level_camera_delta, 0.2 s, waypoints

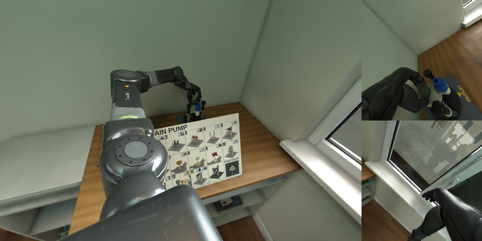R 498 177 -88, 0 100 0, 91 0 42, 96, tips 15 -12 123, 21 106 124, 4 106 125, -13 107 122, -28 104 102. L 80 480 732, 7 100 3, -87 7 -48, 26, tips 16 -27 124, 25 -68 126, 6 -67 125, -11 -43 56, -22 -42 51. Base. Head 65 41. Camera 1485, 0 65 76, 100 0 0

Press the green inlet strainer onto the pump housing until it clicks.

R500500500500500500500t500500500 L501500500500500500484t503473490i497516495m501512495r500500500l500500500 B501500500
